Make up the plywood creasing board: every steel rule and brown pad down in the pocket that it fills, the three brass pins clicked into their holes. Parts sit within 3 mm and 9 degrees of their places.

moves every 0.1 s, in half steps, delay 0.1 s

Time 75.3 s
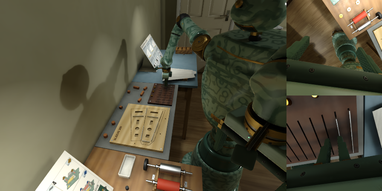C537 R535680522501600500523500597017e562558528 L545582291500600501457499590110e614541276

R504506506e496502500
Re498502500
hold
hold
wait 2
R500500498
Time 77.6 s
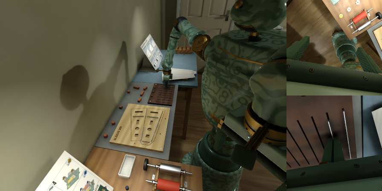C537 R536686525501600501524499597002e558562528 L545582291500600501457499590110e614541276

R500490498
R502472500
R499456494500496500500
R492448483500492500500e530466497
R483456465500484500500e522478498
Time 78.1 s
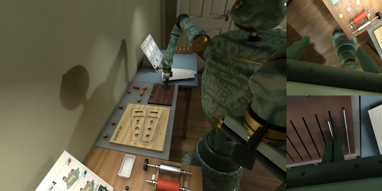C537 R535680524501600501522499598002e561558528 L545582291500600501457499590110e614541276

R473476446500472500500
R466492433500464500500
R464496427500464500500
R464496425498464500500
R465498425498464500500
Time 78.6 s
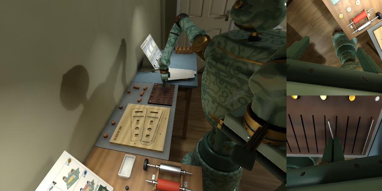C537 R527675508501600501495499600002e560557527 L545582291500600501457499590110e614541276

R466498427500464500500
R464498427500462500500
R464498427500462500500
R464498427500464500500
R464498427500464502500
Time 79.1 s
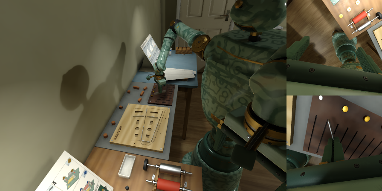C537 R518675488501600501461500592002e550566526 L545582291500600501457499590110e614541276

R464500425498464502500
R464500425500464500500
R464500427500464500500
R464498427500462500500
R466500427500462500500
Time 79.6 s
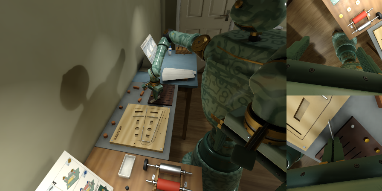C537 R508675468501600501433500574002e538578522 L545582291500600501457499590110e614541276

R466500427500464502500
R464500427500464502500
R464500427500464500500e450538452
R464500427498464500500
R464500427498464500500
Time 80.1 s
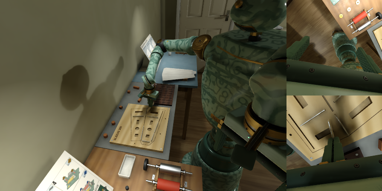C537 R498675449501600501412500547002e525591511 L545582291500600501457499590110e614541276

R466502427500464500500
R468504430500466502500
R471506440500470502500
R478508454500476502500
R486512471500486500500
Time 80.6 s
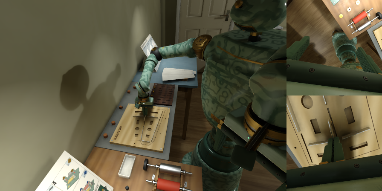C537 R489677431501600501402500519002e514599497 L545582291500600501457499590110e614541276

R493512485498492500500
hold
hold
hold
hold
hold
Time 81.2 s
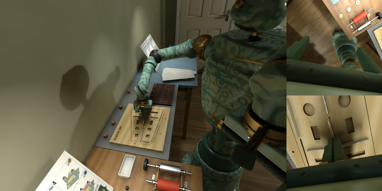C537 R488679428500600500401500513002e513602493 L545582291500600501457499590110e614541276

R502498502
hold
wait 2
R502508500
R502518498
R502518500
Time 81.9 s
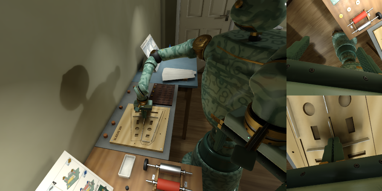C537 R488680428501600500401501513002e513602493 L545582291500600501457499590110e614541276

R500514500
R500512500
R500512500
R500514500
R502514500
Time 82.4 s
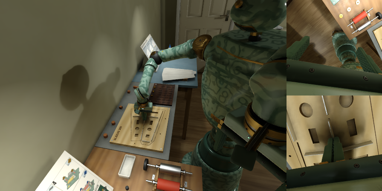C537 R488684428501600500401501513002e513604491 L545582291500600501457499590110e614541276

R502508500
hold
hold
R500500502500500500512
hold
R500500500
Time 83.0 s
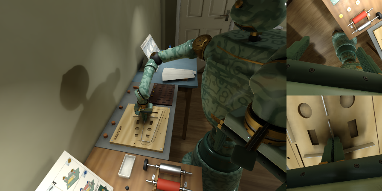C537 R488686428500600500401500513014e513605491 L545582291500600501457499590110e614541276

hold
R502488500
R502470500
R507464513500506500503
R517472539500518500500
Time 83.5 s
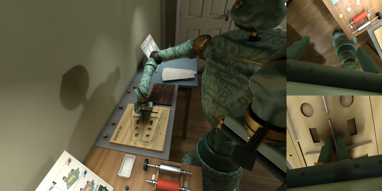C537 R488682428500600500401500514014e513604492 L545582291500600501457499590110e614541276

R529482562500528500500
R538490575500536500500
R543496581500538500500
R543498585500538498500
R541498585500538498500
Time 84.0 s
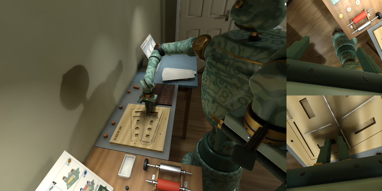C537 R497679446500600500409500541017e521596506 L545582291500600501457499590110e614541276

R541498583500538498500
R543498583502538500500
R543498583502540500500
R543500583500540498500
R541500583500538498500
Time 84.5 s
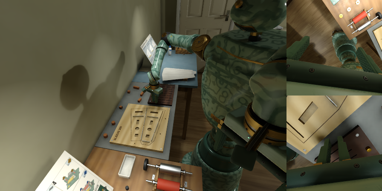C537 R508678468500600501430499571017e534583519 L545582291500600501457499590110e614541275

R541500585500538500500
R541500585500538500500
R543500583500538500500e548452516
R543500583500538500500e549458514
R541500583500538500500
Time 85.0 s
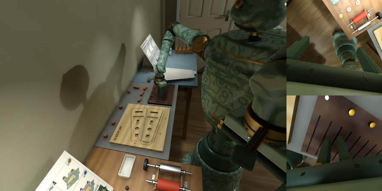C537 R519678490500600501459500591017e547568525 L545582291500600501457499590110e614541276

R541500585500540500500
R541502585500540500500
R543502583500538500500
R541502583500538500500
R541502583500538500500
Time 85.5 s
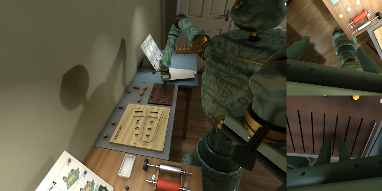C537 R531678512500600500493500600017e557558527 L545582291500600501457499590110e614541276

R539504579500536500500e516488501
R534506569500532500500e516496503
R526508552500524500500e506502501
R517512533502514498500e498508502
R509512517502508498500e496510502
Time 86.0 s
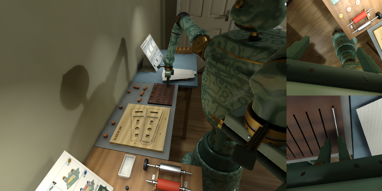C537 R540680530500600500521500598017e560556527 L545582291500600501457499590110e614541275

R503506508
hold
hold
hold
R500506500
R502510500
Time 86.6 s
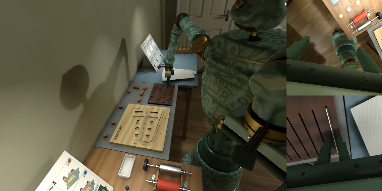C537 R540681531501600501524499597017e560557527 L545582291500600501457499590110e614541275

R502516500
R500518500
R500516500
R500510502
hold
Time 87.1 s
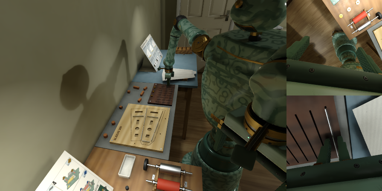C537 R540686531501600501524499597017e557560527 L545582291500600501457499590110e614541276

hold
R500500500500500500483
hold
hold
hold
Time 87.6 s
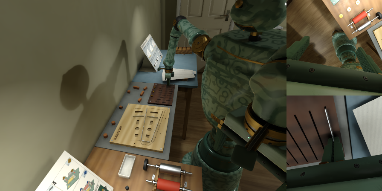C537 R540686531501600501524499597002e557561527 L545582291500600501457499590110e614541276

R502496500
R502480500
R500462498500498500500
R499450486500494500500
R493450470500488500500
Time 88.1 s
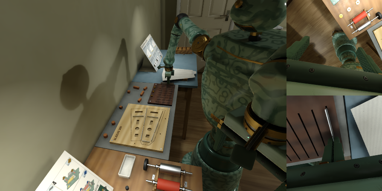C537 R540681531501600501523499597002e559557527 L545582291500600501457499590110e614541276

R487466447500476500500
R482486425498466500500e498496498
R479496415498462500500e496512502
R479498414500462500500e490518503
R481498413500462500500e484522503
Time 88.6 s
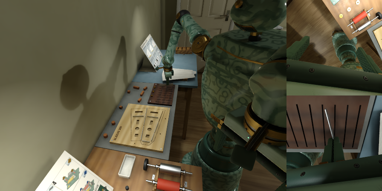C537 R536675514501600501496499600002e561552526 L545582291500600501457499590110e614541276

R479498415500462500500e480526504
R479498415498462500500
R479498415498462500500
R481498415498462500500
R481500415500460500500
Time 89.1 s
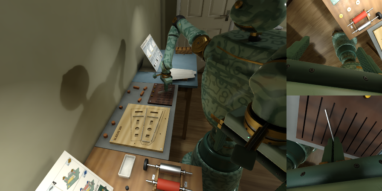C537 R530675492501600501462500592002e555560526 L545582291500600501457499590110e614541276

R479500415500462500500
R479500415500462500500
R479500415498462500500
R479500415498462502500
R481500413500462502500
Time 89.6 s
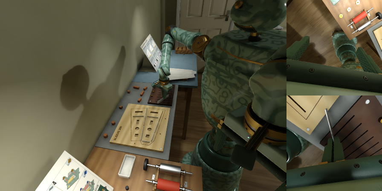C537 R524675469501600500432500573002e542573524 L545582291500600501457499590110e614541276

R481502413500462500500
R479502415500462500500
R479504417500462500500
R482504425500466500500e452550450
R485506439500472500500
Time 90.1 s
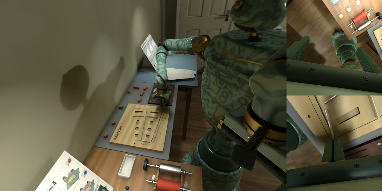C537 R519676449501600501412500548002e529592514 L545582291500600501457499590110e614541276

R490510459498480502500
R496516474498488502500
R499510488
hold
hold
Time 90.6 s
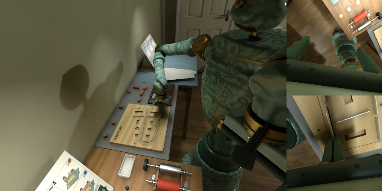C537 R516679438500600500406500534002e522599506 L545582291500600501457499590110e614541275

hold
R500508500
R500518498
R500518498
R500514500
R500512502
R500512502
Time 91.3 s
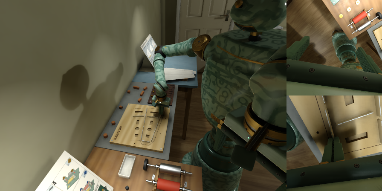C537 R516682438500600500406500534002e522600505 L545582291500600501457499590110e614541275

R500514500
R500514500500500500500
R500508500
hold
hold
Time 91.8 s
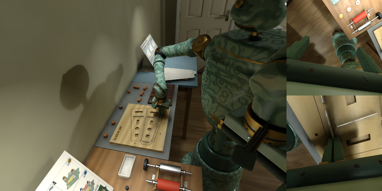C537 R516685438500600500406500534002e522602505 L545582291500600501457499590110e614541275

R500502500500500500512
hold
hold
hold
R502488502
R502470502
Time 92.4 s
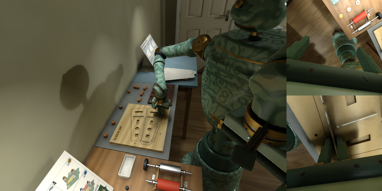C537 R516686438500600500406500534014e522602504 L545582291500600501457499590110e614541275

R493462513500506500516
R483470534500518500500
R473484555500528500500
R466492567500536500500
R464494571500538500500
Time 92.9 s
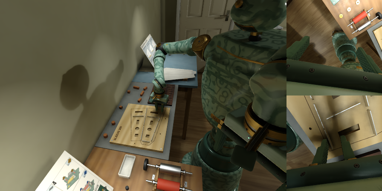C537 R513679445500600500410500544030e525595510 L545582291500600501457499590110e614541275

R462496573500540500500
R460498574500540500500
R462498575500540500500
R462498575500540500500
R462498573500538500500
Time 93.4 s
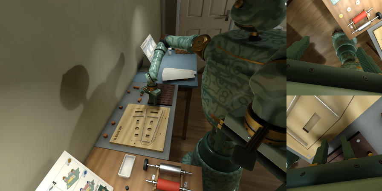C537 R503678464500600500432500573030e533585518 L545582291500600501457499590110e614541275

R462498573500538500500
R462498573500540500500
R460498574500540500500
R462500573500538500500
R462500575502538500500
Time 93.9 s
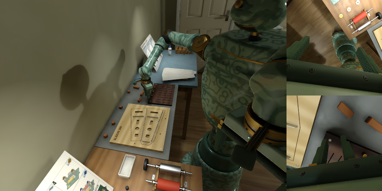C537 R493678484501600500463500593030e537579521 L545582291500600501457499590110e614541275

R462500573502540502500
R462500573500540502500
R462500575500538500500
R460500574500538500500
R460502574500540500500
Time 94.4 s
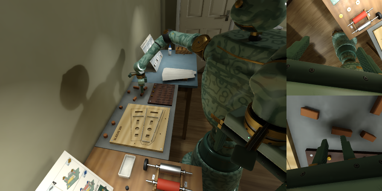C537 R483678504501600500498500600030e537579521 L545582291500600501457499590110e614541275

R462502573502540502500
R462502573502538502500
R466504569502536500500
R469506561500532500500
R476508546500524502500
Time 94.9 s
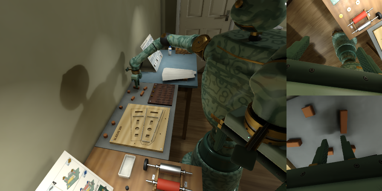C537 R473679523501600500533499594030e533585518 L545582291500600501457499590110e614541275

R484512529502516502500
R493512515502508500500
R497506506
hold
hold
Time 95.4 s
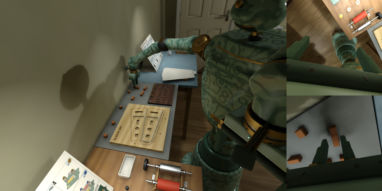C537 R469682530501600500546499589030e529590514 L545582291500600501457499590110e614541275

hold
R502510502
R504518502
R502522502
R500522500
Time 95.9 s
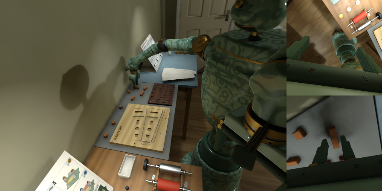C537 R469684531501600501545499589030e529592514 L545582291500600501457499590110e614541275

R500516500
R500510500e496500494
hold
R500500500
hold
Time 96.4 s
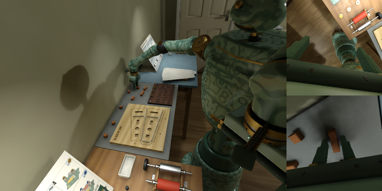C537 R469687531501600501545499589030e527594512 L545582291500600501457499590110e614541276

R502500500500500500470
hold
R500498500
hold
R500496500
R502480500
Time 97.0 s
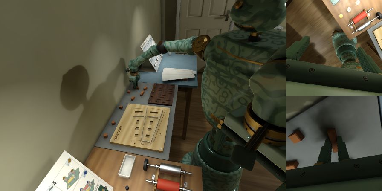C537 R469687531501600501545499589015e527594512 L545582291500600501457499590110e614541276

R502462498
R503446490500498500500
R504444476500496500500
R507460443500490500500
R510480411498486500500
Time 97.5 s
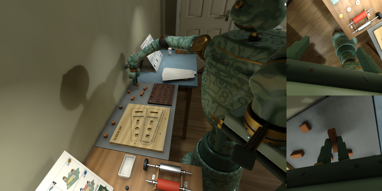C537 R469676527500600501544498590015e531586517 L545582291500600501457499590110e614541276

R511492395498484500500
R513496391498484498500
R513498393500482498500
R511500393500482500500
R511500393500484500500
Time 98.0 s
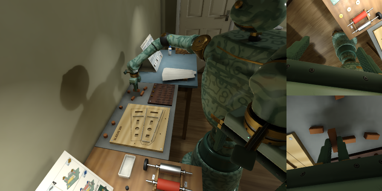C537 R472675502501600501531499595015e532583518 L545582291500600501457499590110e614541276

R513500393498484500500
R513500393498484500500
R511502393500484500500
R511502393500484498500e465526465
R511504397500484500500e463524461
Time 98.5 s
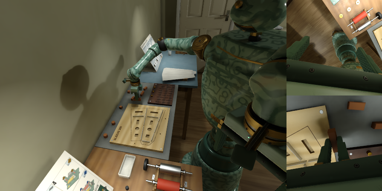C537 R475675471500600501515499599015e527589513 L545582291500600501457499590110e614541276

R510504407498484500500
R510508423498488500500
R506512447500492500500
R504516472500496500500
R503510488
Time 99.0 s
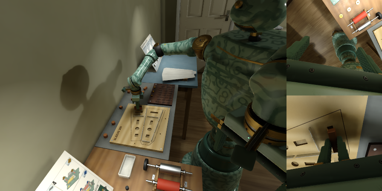C537 R477678451500600501504499600015e519595504 L545582291500600501457499590110e614541276

hold
hold
hold
R500510500
R502520500
R502520500
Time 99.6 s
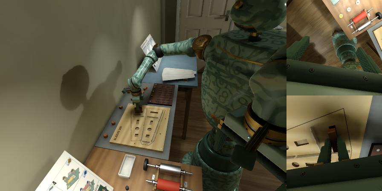C537 R477679450500600500504500600015e518597502 L545582291500600501457499590110e614541276

R500514502
R500512500
R500512500
R500514500
R502514500
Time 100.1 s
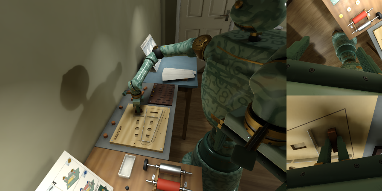C537 R477684450501600500504500600015e518599501 L545582291500600501457499590110e614541276

R502508500
hold
hold
R500500500500500500510
R500500500500500500509
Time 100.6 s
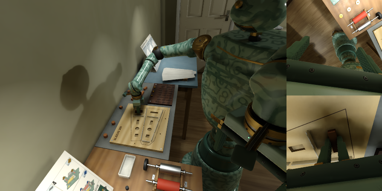C537 R477686450500600501504499600015e518599501 L545582291500600501457499590110e614541276

hold
hold
R502490502
R502472502
R503462516500502500528
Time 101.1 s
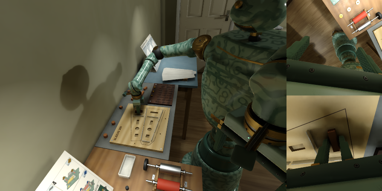C537 R477685450501600501504499600024e518599501 L545582291500600501457499590110e614541276

R506468546500508500500
R510480575500516500500
R516490595500520500500
R517496605500522500500
R517496607500522500500
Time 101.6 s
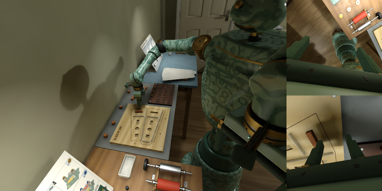C537 R480679467500600501516499599052e524591510 L545582291500600501457499590110e614541276

R517498609500522500500
R517498609500524500500
R517500609500524498500
R517500607500522498500
R517502607500522500500
